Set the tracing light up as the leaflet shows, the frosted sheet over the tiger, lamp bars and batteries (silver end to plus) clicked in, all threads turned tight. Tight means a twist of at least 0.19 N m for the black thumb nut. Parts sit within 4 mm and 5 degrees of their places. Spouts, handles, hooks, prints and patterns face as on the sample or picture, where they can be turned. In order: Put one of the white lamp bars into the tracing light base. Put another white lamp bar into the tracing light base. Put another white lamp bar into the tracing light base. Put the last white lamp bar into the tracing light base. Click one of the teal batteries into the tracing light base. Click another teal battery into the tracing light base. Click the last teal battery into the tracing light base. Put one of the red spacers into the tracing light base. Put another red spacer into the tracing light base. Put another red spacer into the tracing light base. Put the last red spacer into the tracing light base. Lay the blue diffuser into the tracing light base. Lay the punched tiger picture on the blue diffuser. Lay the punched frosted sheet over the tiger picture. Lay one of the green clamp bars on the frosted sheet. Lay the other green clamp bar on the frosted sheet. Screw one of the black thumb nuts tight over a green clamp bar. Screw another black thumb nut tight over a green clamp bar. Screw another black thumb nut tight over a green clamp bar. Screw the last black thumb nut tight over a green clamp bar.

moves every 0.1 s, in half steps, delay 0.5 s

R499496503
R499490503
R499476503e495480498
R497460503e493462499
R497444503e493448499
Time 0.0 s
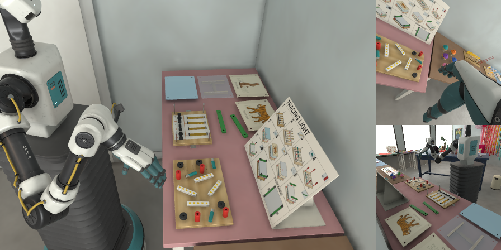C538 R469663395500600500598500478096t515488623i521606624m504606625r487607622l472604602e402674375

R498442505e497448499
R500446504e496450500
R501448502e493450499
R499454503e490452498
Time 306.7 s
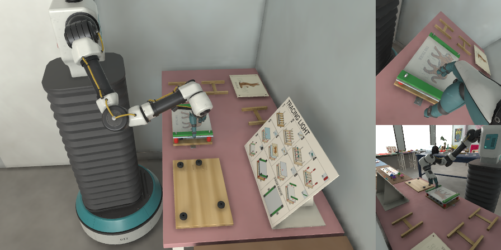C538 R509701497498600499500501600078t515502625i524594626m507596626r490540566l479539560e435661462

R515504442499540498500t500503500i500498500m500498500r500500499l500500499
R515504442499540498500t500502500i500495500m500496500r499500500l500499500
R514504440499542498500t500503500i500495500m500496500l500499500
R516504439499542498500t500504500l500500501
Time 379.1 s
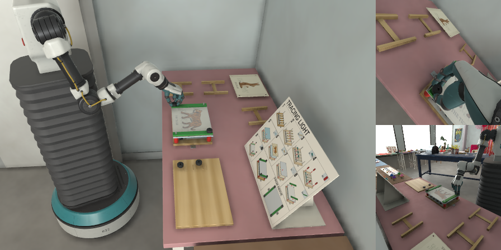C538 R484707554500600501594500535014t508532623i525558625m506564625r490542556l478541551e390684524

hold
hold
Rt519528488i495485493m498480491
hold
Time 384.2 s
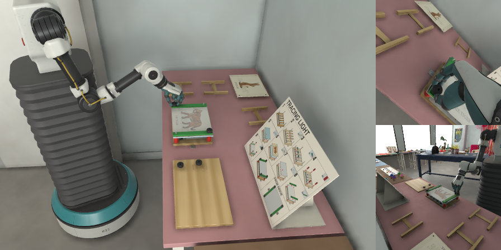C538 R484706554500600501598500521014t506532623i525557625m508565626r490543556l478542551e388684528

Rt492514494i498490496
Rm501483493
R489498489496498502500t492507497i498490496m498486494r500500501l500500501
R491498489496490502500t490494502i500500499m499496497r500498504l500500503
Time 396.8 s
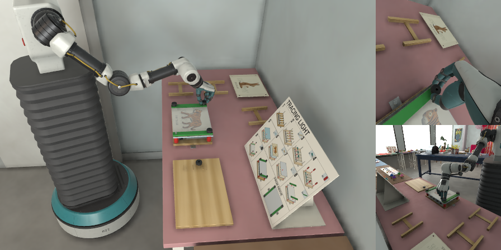C538 R522705556499600500591501541017t514529624i524561626m507562625r490542556l478542551e422666534

R494496502497590499500
R494494502500568500500
R494494502500546500500
R494494502500526500500
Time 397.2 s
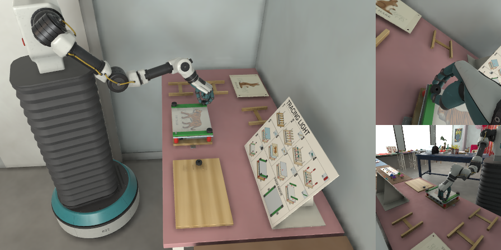C538 R522705556500600501597500477017t514529624i524561626m507562625r490542556l478542551e421665543

hold
hold
Rt504519494i497484493m499491496
hold
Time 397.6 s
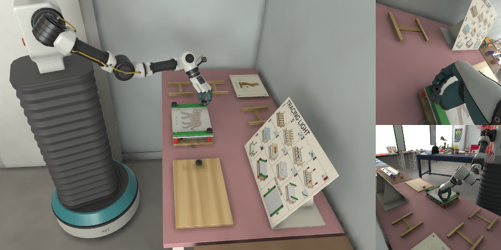C538 R523705556501600500568500426017t514529624i524561626m507562625r490542556l478542551e427655553

R491496493501498502500t502512497i498490497m500495498
R481496471501496502500t500502500i500498500m501499500
R485498463499492503500t499499500i500502501m501503501
R508498477499492503500t497497500i499503500m500506501
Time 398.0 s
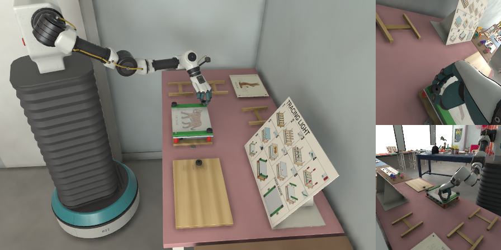C538 R522705556501600500559499419017t515529624i524561626m507562625r490542556l478542551e429652554

R539496510500490500500t497498499i500505500m500507500
R537494543500492500500t500499499
R518494564499490498500t506503500
R489494548499492498500t509508499
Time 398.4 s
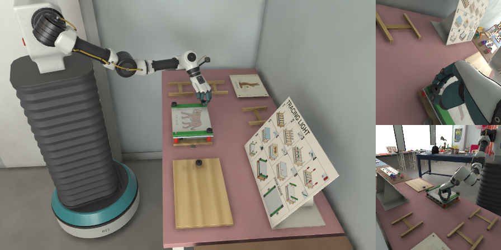C538 R521705554501600501560500420020t518526625i524562626m507560625r490542556l478542551e427656552

R464498517500492500500t503505499i500503499r500499502l500499501
R449496486500494500500t501503500i500502499r500497503l501497503
R448498463500492500500m499497500r500498506l501498505
R459500448501492502500m498491498
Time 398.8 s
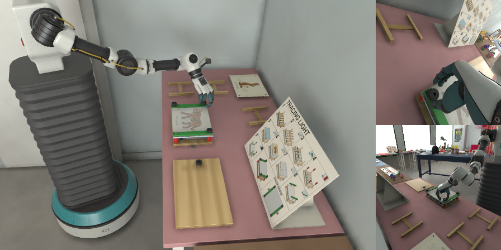C538 R526705556500600500565500424033t510519624i524566626m507568625r490542556l478542551e432646555

R495500452501492502500t499500500m499491498
R536498477501490502500i498494499m500498499
R559496517500490500500r500500502l500500502
R550498547500490500500i500499500
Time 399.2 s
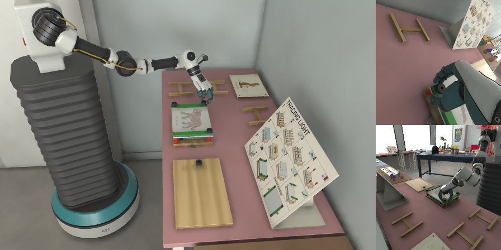C538 R521705559501600500569499427032t516526624i524570626m508576627r490540558l479540553e424658553

R512494560501490497500t506504500r500500502
R476496547499492498500t511510500l500500501
R447500507500492500500t504505500m500501501r500500501l500500501
R442496465500490500500t500501500r500500501
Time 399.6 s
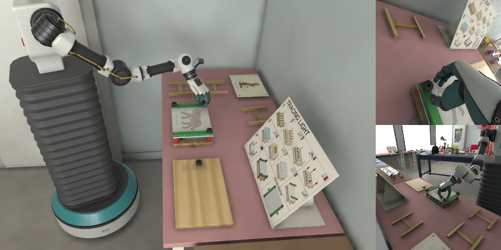C538 R520705551500600500573500431026t515526624i524568625m506566625r490540562l479539556e424660549

R464498439500490500500m499494499
R495500441500492500500m499490498
R531498474500492500500i498492499m500497499
R550496516498492501500i499498500l501500501
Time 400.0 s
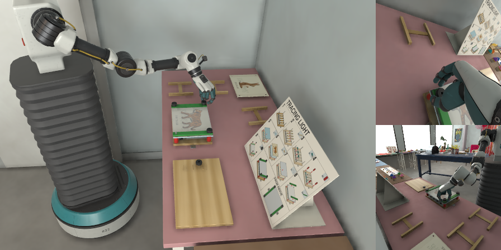C538 R524705561500600500577500437027t516526624i524567625m507570625r490540564l478539558e425657553

R540496555498490501500m500501500r500500501
R515496567500490500500i500501500
R479496550501490497500t511508500
R452498509500492500500
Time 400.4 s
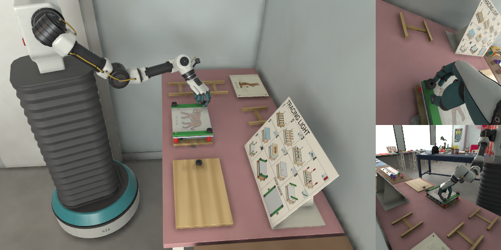C538 R520705551501600500581500442026t515527624i524568625m506566625r490540565l478539559e422663546

R444498465502492499500t501501500
R459498437500490500500
R495500440500490500500m498489497
R529500466499492503500i498492499
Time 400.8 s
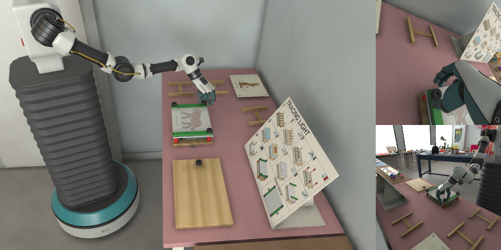C538 R526705560500600500585500447028t513524625i523567625m506567625r490540566l479539559e426657552

R551494518500492500500m500499500
R542496554500492500500i500499500
R505498569500490500500m500501501
R474496556501490497500t510506500m500501500
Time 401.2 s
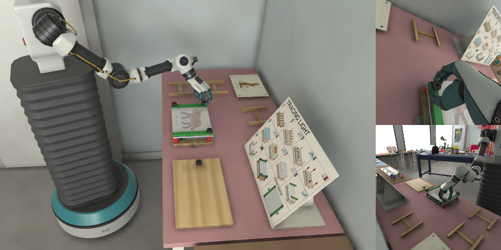C538 R519705555501600500588499452031t516527624i525574626m507571626r490540566l479539560e419666547

R454498510499490498500t507508499
R452496462500492500500t501502500
R473498433500492500500m500497499
R500500433501492502500m499489497
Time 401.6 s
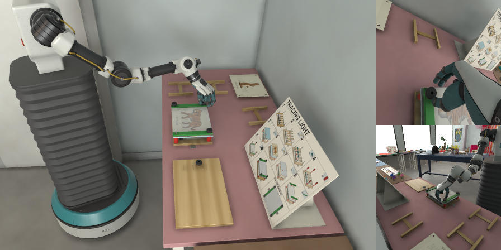C538 R525705556499600500591501458033t506518625i523567625m506567625r490540566l479539560e425659549

R525500466499492503500m499492498
R542494513500490500500i499496499m500498500
R534496555500490500500i500499500m500501501
R511496569500490500500
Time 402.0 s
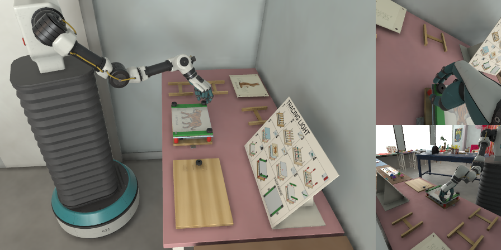C538 R520705559501600500593499464030t516527624i524567625m507577627r490540566l479539560e419665547

R477496555501490497500m500501500
R453496517499492498500t508508499
R451500464500492500500t502502500
R470496439500492500500
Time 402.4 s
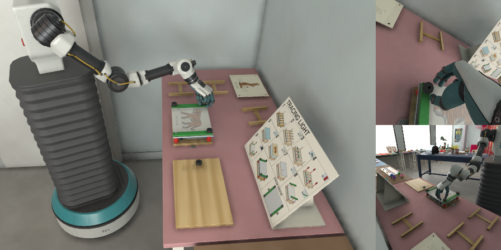C538 R525706552500600500596501471028t512523625i523567625m506566625r490540566l479539560e424662544

R497500456t499499500m499491498
R515500494m499490498
R516498517i498492498m500498499
R509498516i499494499
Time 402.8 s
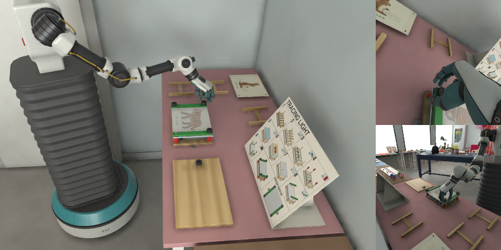C538 R521705561500600500597500477028t516527624i524567626m507572627r490540566l479539560e418667545

Ri499496499m500502500
hold
Ri500501500
hold
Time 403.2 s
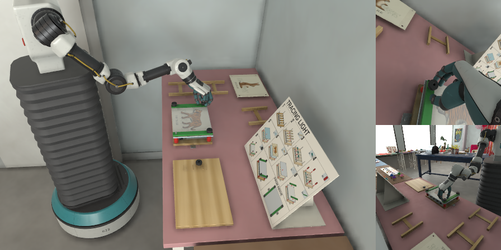C538 R521705554500600500598500480026t515526625i524569626m506566625r490540566l479539560e420666542

R498496494500498500500
R505496476500496500500
R513496464500492500500i500501500
R521496493500492500500
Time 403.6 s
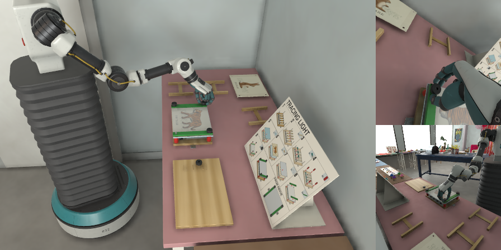C538 R522706556500600500598500480025t515526624i523565625m506567625r490540566l479539560e420666543

R518496543500490500500
R493494568499490498500
R468494563501490497500t507504500
R456494520501492497500t510509499
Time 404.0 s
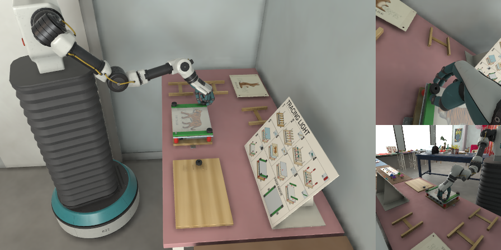C538 R523706553500600500598500481026t515526624i523567625m506567625r490540566l479539560e421665540

R457498470500492500500t503504499
R481496434500490500500t500501500
R504500427499490503500m499493498
R528502458499492503500m499489498
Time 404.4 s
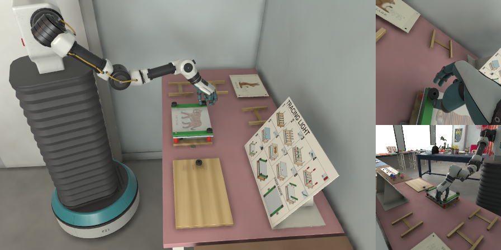C538 R525706557499600500599501487033t507519625i523567625m506568625r490540566l479539560e423663543

R541498505500492500500t499499500i499493499m500496499
R530494552500492500500i500498500m500499500
R504496572500490500500m500501500
R468496559500490500500t504503500
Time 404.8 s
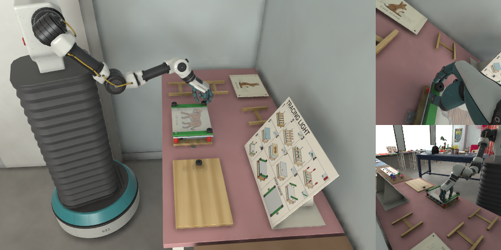C538 R519705557501600501600499494031t516527624i524571626m507576627r490540566l479539560e417669540

R449496523501490497500t509509500
R457498468499492498500t504505500
R482496436500492500500t501501500
R517498430499492503500m499494499
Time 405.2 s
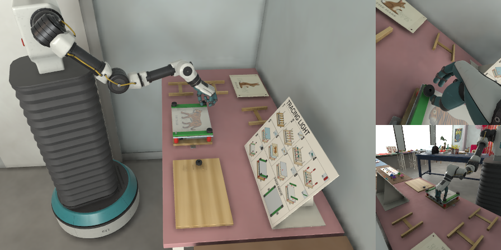C538 R526706555499600500600501501030t508521624i524567625m506566625r490540566l479539560e423663541

R539500454499490503500t499499500m498489498
R539500501500490500500i498493499
R522496549500492500500m500499500
R492496570500492500500i500499500m501501500
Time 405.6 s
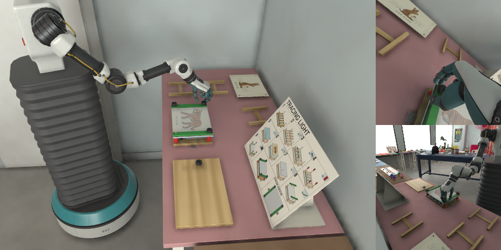C538 R519705559501600501600499508029t516527624i524567625m508576627r490540566l479539560e417669537

R468494563499490498500i500501500
R454496525501490497500t510507500m500501500
R457496474500492500500t506506499
R482498436500492500500t501502500
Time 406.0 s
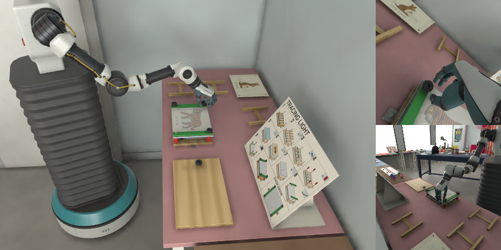C538 R526706552500600501599500514025t515526624i524567625m506566625r490540566l479539560e424664537

R511498428500492500500
R536500455498490501500t499499500m499490498
R544500497499492503500i498493499
R526494548500490500500m500499500
